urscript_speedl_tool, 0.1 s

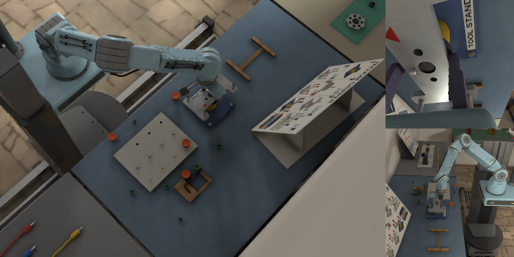R 71 1495 753, 0 100 0, -72 0 70, 62. Base. Camera 2387, 2 93 37, 100 -2 0

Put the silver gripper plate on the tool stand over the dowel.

speedl(in_tool([0.000, 0.000, 0.000, 0.00, 0.00, 0.00]), a=5)
rq_move(37)
set_base([0.000, 0.000, 0.00])
